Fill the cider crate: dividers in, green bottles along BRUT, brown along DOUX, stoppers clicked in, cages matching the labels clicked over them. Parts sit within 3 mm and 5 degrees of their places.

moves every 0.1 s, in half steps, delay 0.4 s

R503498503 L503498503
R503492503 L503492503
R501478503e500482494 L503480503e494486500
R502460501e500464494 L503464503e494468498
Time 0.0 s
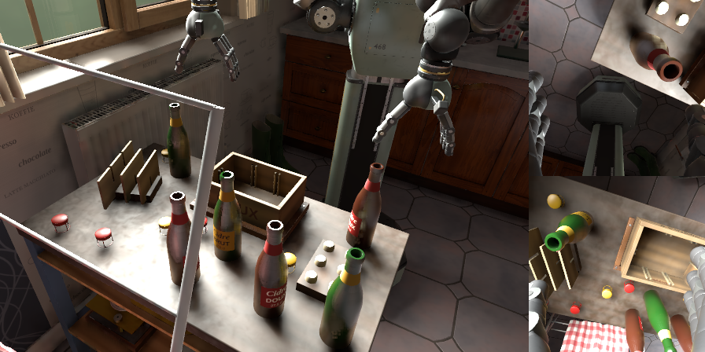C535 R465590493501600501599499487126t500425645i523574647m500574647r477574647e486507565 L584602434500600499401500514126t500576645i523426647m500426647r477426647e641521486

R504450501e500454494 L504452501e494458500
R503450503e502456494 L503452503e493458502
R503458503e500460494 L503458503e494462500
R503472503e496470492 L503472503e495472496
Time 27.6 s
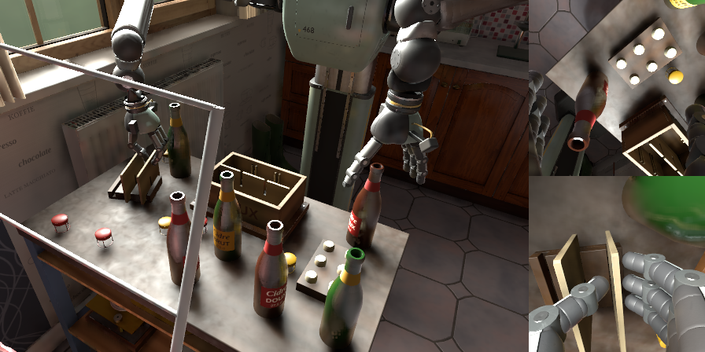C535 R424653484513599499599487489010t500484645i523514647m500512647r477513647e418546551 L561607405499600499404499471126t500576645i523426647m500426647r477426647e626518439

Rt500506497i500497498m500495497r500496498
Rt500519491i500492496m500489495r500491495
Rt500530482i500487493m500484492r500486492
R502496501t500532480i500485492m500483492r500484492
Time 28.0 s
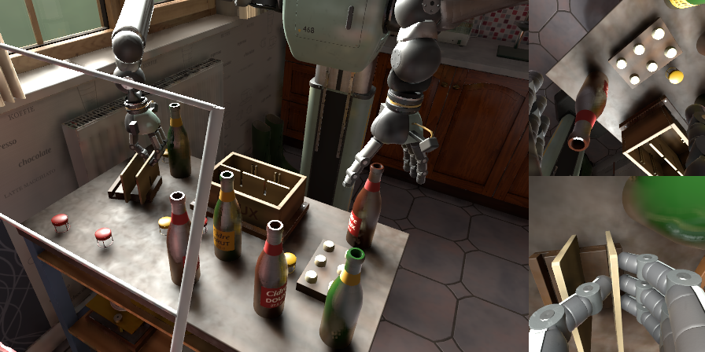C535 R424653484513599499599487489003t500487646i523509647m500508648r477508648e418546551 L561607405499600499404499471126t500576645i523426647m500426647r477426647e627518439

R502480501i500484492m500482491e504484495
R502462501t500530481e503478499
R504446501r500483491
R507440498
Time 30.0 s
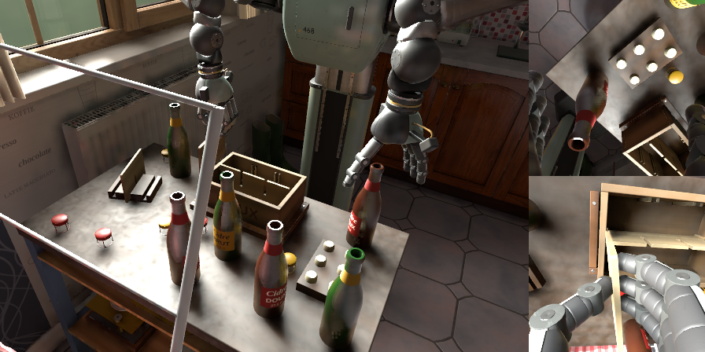C535 R477623473510599498594490467000t500489644i523507646m500507647r477506646e428531534 L561607405499600499404499471126t500576645i523426647m500426647r477426647e626518440

R582508489500510500500
R565512491500508500500
R539516497498506499500
R517518500498504499500
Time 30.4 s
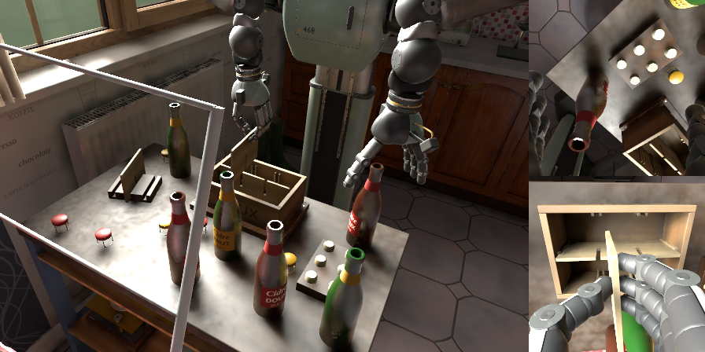C535 R499622469509600497591491459000t500489644i523507646m500507647r477506646e438530520 L561608405499600499404499471126t500576645i523426647m500426647r477426647e626518439

hold
R499502502
hold
hold
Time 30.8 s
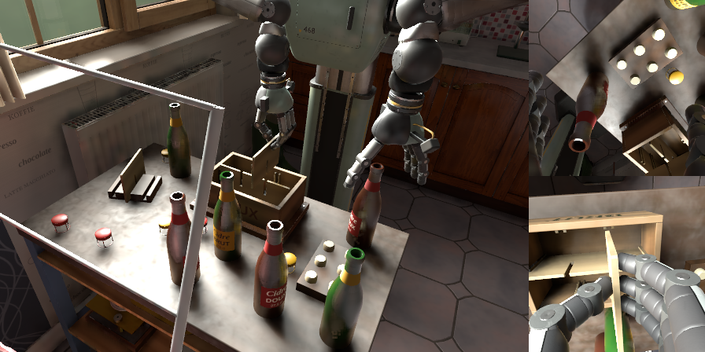C535 R511626466509600497588491454000t500489644i523507646m500507647r477506646e447532510 L562608405499600499404499471126t500576645i523426647m500426647r477426647e626518439

hold
hold
R496500505
hold
hold
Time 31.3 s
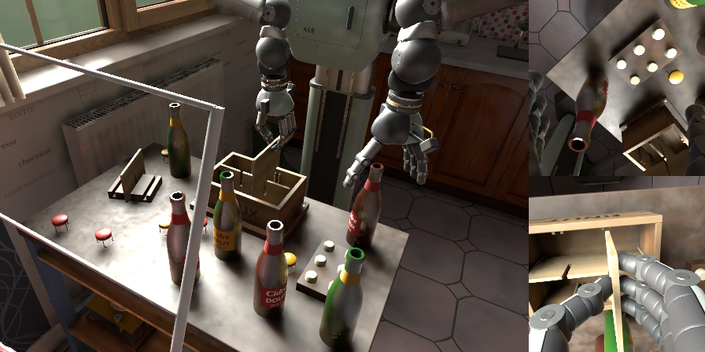C535 R511627466509600497588491453000t500489644i523507646m500507647r477506646e447533509 L561608405499600499404499471126t500576645i523426647m500426647r477426647e627518440

hold
R499498504499500497500
R499502504498500495500
R497506503
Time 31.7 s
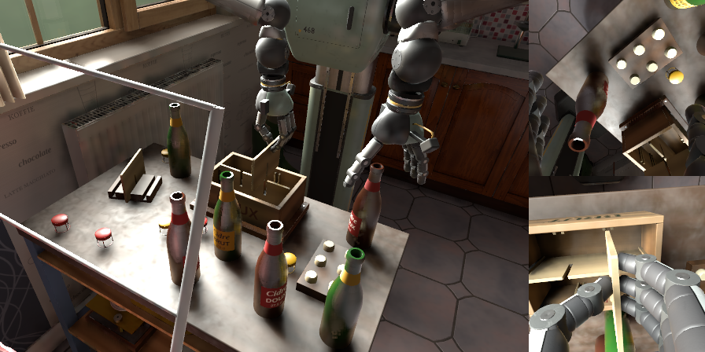C535 R511627466509600497588491453000t500489644i523507646m500507647r477506646e447533509 L561608405499600499404499471126t500576645i523426647m500426647r477426647e627518440

R497508503499498497500
R499508502
R501510503e503502497
R501510504
R499508504
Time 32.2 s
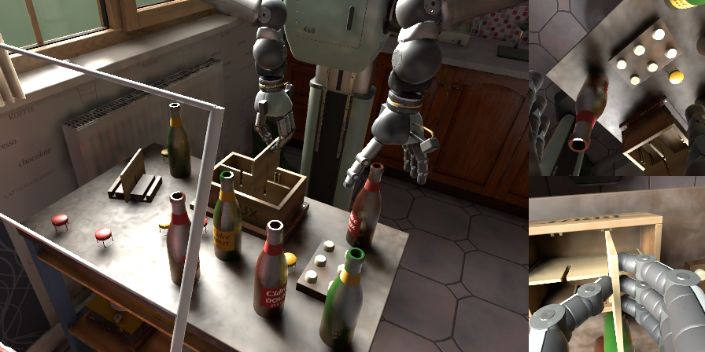C535 R511627467511599496588489453000t500489644i523507646m500507647r477506646e445535510 L562608405499600499404499471126t500576645i523426647m500426647r477426647e627518440

R499510504
R499510502
R499510502
R499510502
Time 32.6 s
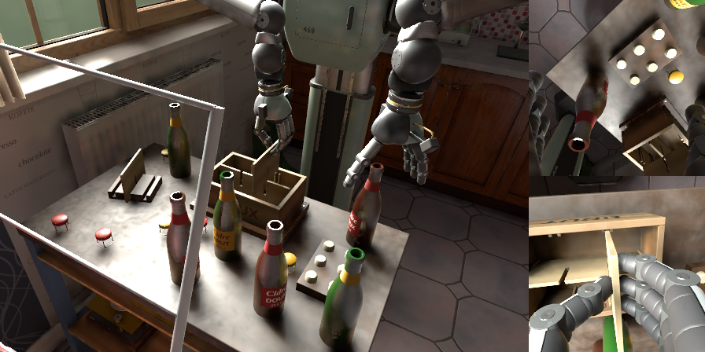C535 R511630467512599496588488454000t500489644i523507646m500507647r477506646e445535510 L562608405499600499404499471126t500576645i523426647m500426647r477426647e626518440

R499510502
R499508502
R499506504
hold
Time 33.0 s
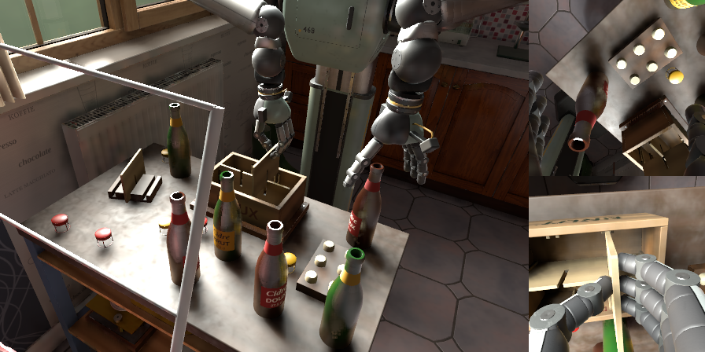C535 R511632467512599496588488454000t500489644i523507646m500507647r477506646e445537510 L561608405499600499404499471126t500576645i523426647m500426647r477426647e626518440

hold
hold
R499514502
R499528502
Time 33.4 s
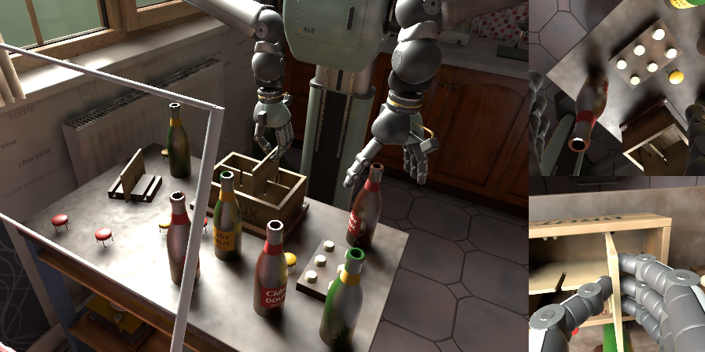C535 R511635466512599496588488454000t500489644i523507646m500507647r477506646e445538509 L562608405499600499404499471126t500576645i523426647m500426647r477426647e626518440

R499538502
R499540502
R499542504
R499538504
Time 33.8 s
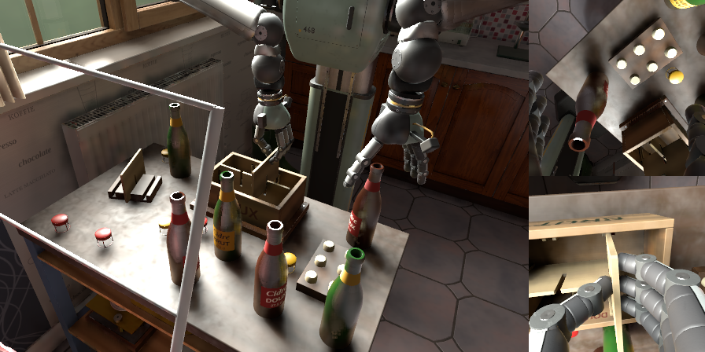C535 R511637467512599496588488454000t500489644i523507646m500507647r477506646e445539509 L562607405499600499404499471126t500576645i523426647m500426647r477426647e626518440

R501534504e506520494
R499528502e506510494
R499520502e506512496
R499512504 Le492496499
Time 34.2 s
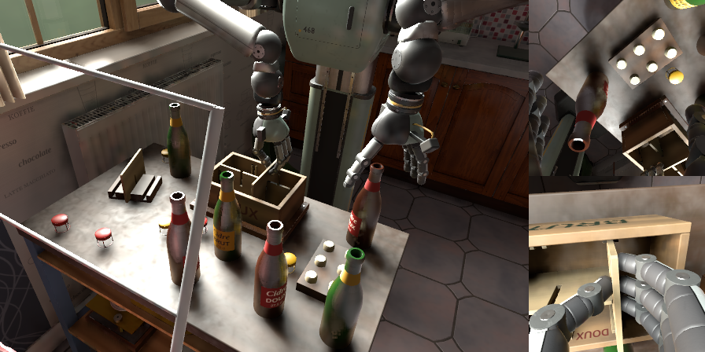C535 R511646467512599496588488454000t500489644i523507646m500507647r477506646e446545508 L562608405499600499404499471126t500576645i523426647m500426647r477426647e626518440

R499506504
hold
hold
hold
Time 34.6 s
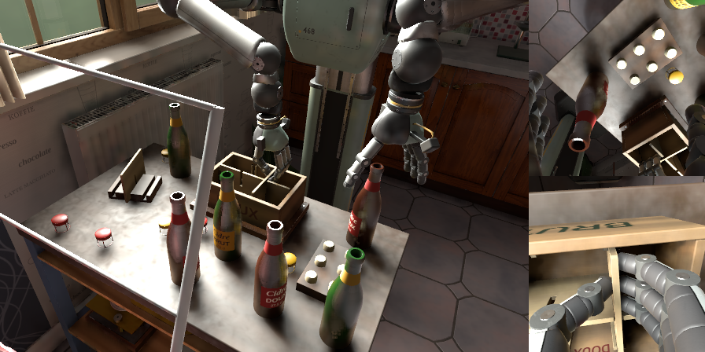C535 R511652467512599496588488454000t500489644i523507646m500507647r477506646e447548507 L562608405499600499404499471126t500576645i523426647m500426647r477426647e627518440

Rt500523487i500488494m500487494r500487493
R499500504t500508496i500496498m500495498r500495498
Rt500499500i500501500m500501500r500501500
hold
Rt500499500
Ri500500499m500500499r500500499
Rt500497500i500502500m500502500r500502500
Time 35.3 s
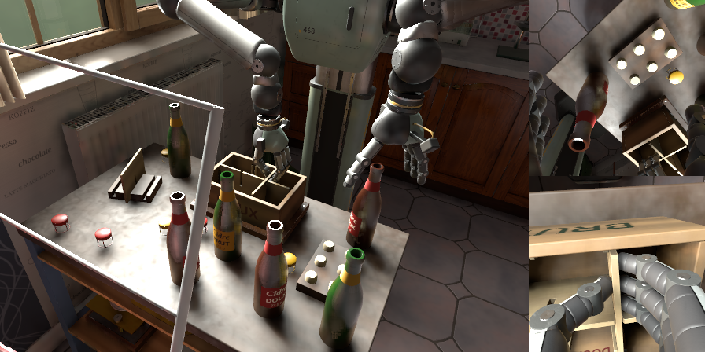C535 R511653467512599496588488454001t500489644i523508646m500507647r477507647e447549507 L562608405499600499404499471126t500576645i523426647m500426647r477426647e626518440

Rt500493500i500508500m500509500r500509500
R499498502t500489500i500511500m500513500r500512500
Rt500493500i500508500m500509500r500509500
Rt500497500m500504500
R499490502
R499472502
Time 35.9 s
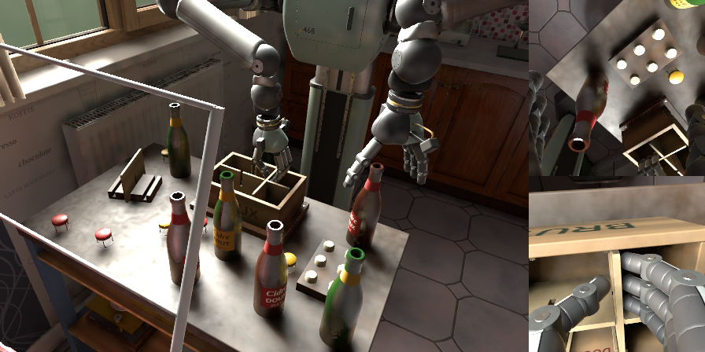C535 R511653467512599496588488454012t500484645i523513646m500513647r477513647e447549507 L562608405499600499404499471126t500576645i523426647m500426647r477426647e626518440

R497464503
R490466505500498500500
R471472509500496500500
R447474511500494500500
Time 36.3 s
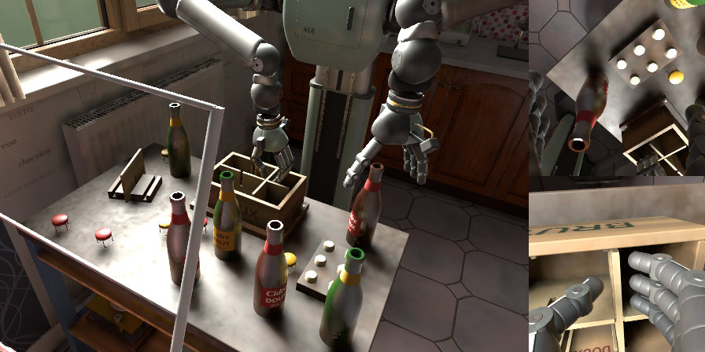C535 R511651467512599496588488454024t500479645i523519646m500520647r477520647e446549507 L562608405499600499404499471126t500576645i523426647m500426647r477426647e626518440

R424478516500492500500
R409480519500490500500
R399480522500490500500e450480565
R397480521500490500500e456478565
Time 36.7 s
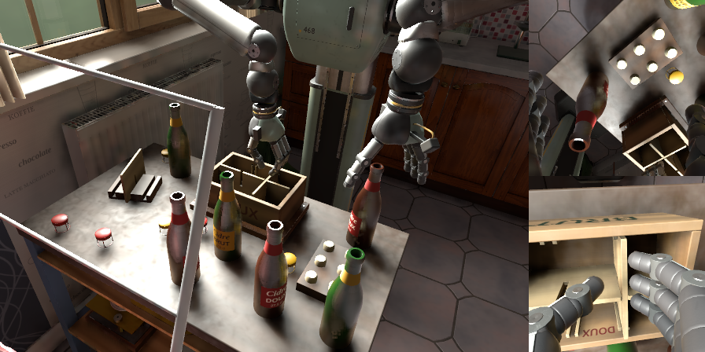C535 R508645467512599496589488456023t500479645i523519646m500520647r477520647e444544509 L562608405499600499404499471126t500576645i523426647m500426647r477426647e626518440

R400480520500490500500
R397482521500490500500
R397482521500490500500
R397480521499490502500
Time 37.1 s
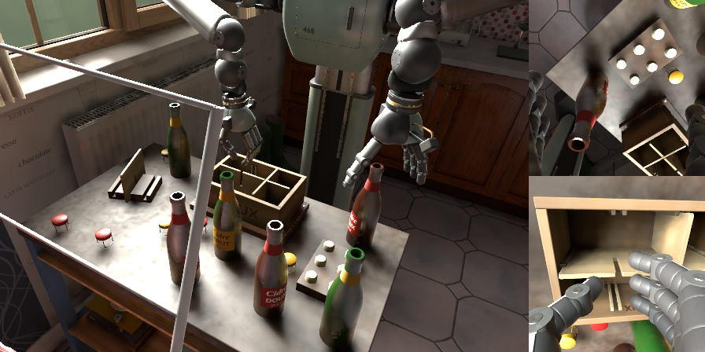C535 R486640471512599496592487462023t500479645i523519646m500520647r477520647e433540522 L561607405499600499404499471126t500576645i523426647m500426647r477426647e626518440

R395480520499488502500e483484549
R400482520500488500500
R398488519500490500500
R399496522499490502500
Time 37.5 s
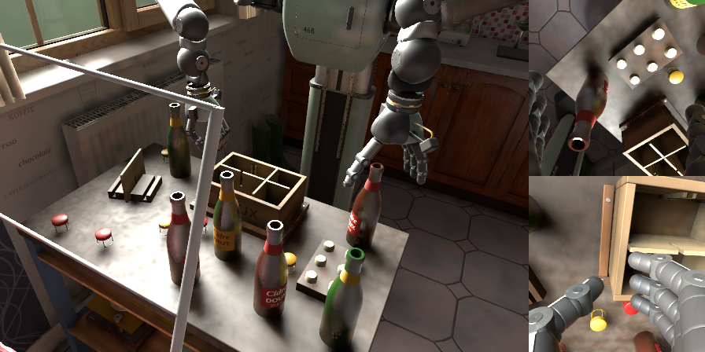C535 R464636475513599497594487470023t500479645i523519646m500520647r477520647e424538537 L561607405499600499404499471126t500576645i523426647m500426647r477426647e626518440

R397506521499490502500
R400516520500490500500e497504509
R406528520502490501500
R417534518499492502500
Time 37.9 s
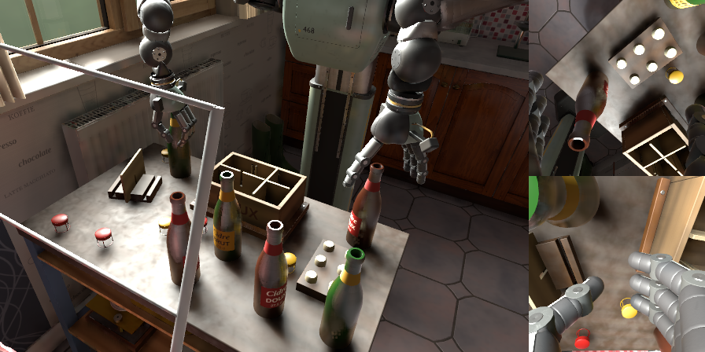C535 R442634479513599498597487478023t500479645i523519646m500520647r477520647e420536549 L561607405499600499404499471126t500576645i523426647m500426647r477426647e626517440

R438540514499492502500
R461536509499494502500e499526491
R483526507499496502500e499526491
Re499514496
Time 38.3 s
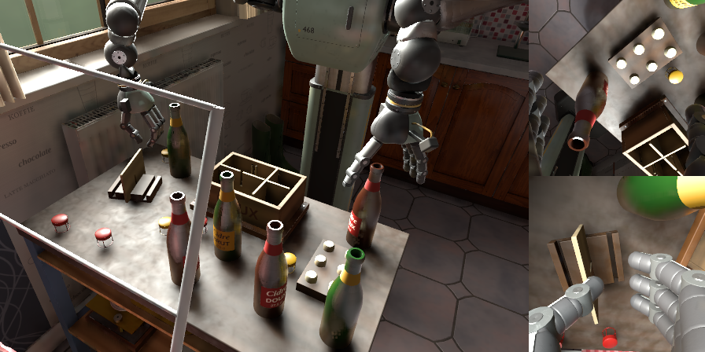C535 R420638483513599499598487485023t500479645i523519646m500520647r477520647e419537553 L561607405499600499404499471126t500576645i523426647m500426647r477426647e626517440

hold
hold
hold
hold
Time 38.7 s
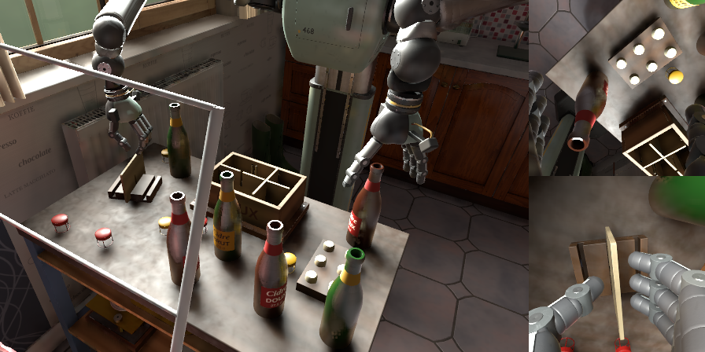C535 R412645485513599499599487490023t500479645i523519646m500520647r477520647e418542553 L561607405499600499404499471126t500576645i523426647m500426647r477426647e626518440

hold
R504498499
hold
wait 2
R501514503t500503500i500497500m500496500r500496500
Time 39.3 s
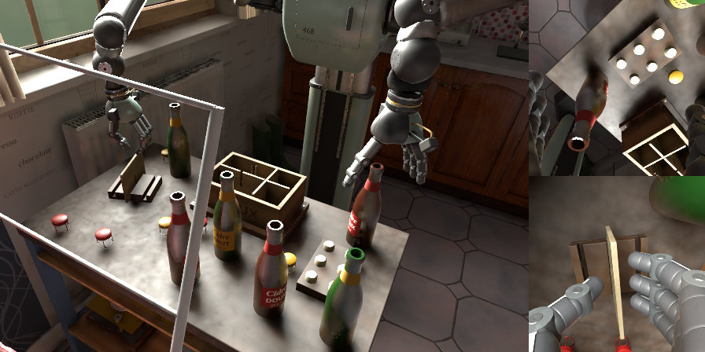C535 R412645485513599499599487489023t500479645i523519646m500520647r477520647e418542553 L561607405499600499404499471126t500576645i523426647m500426647r477426647e626518440

R502530505t500505500i500496500m500495500r500495500
R502538505i500496500m500495500r500495500
R501532503t500504500i500495500m500494500r500495500
R502520501t500504500i500495500m500494500r500495500
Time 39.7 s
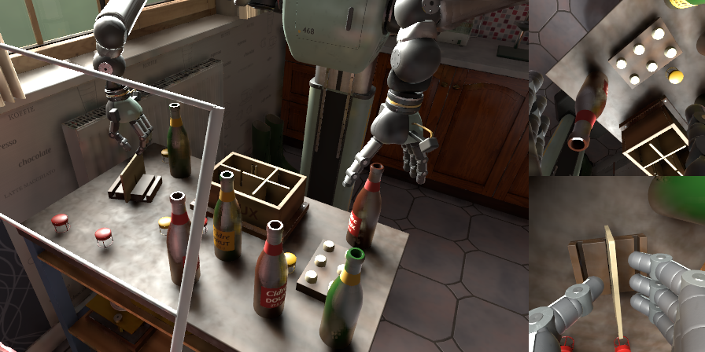C535 R413645485513599499599487489023t500479645i523519646m500520647r477520647e418542553 L561607405499600499404499471126t500576645i523426647m500426647r477426647e626518440

Rt500504500i500495500m500494500r500495500
Rt500504500i500495500m500494500r500495500
Rt500504500i500495500m500494500r500495500
Rt500504500i500495500m500495500r500494500
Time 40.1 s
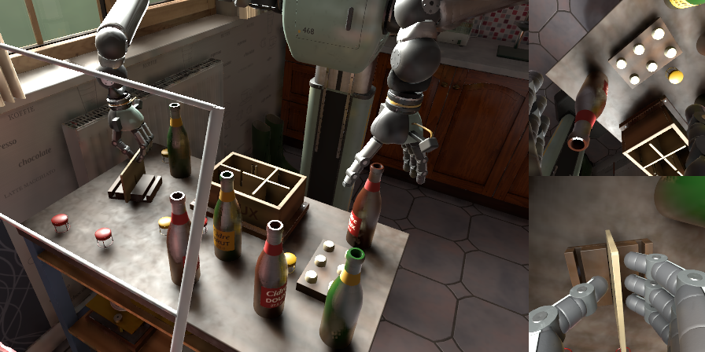C535 R413652485513599499599487489014t500483645i523515646m500514647r477515647e418546552 L561607405499600499404499471126t500576645i523426647m500426647r477426647e626518440

R501498503t500499500i500495500m500499499
Rt500506498i500498499m500495498r500497499
Rt500519491i500492496m500489495r500491495
R501496503t500530482i500487493m500484492r500486492
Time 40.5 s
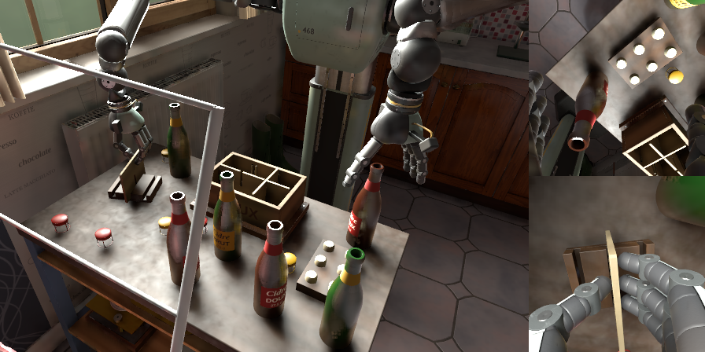C535 R413653485513599499599487489004t500487645i523510647m500508647r477509647e418546551 L561607405499600499404499471126t500576645i523426647m500426647r477426647e626518440

R501480503t500531480i500485492m500482491r500484491
R502462501t500531481i500484492
R509452499500502500500t500530481m500481491
R517450495500504500500
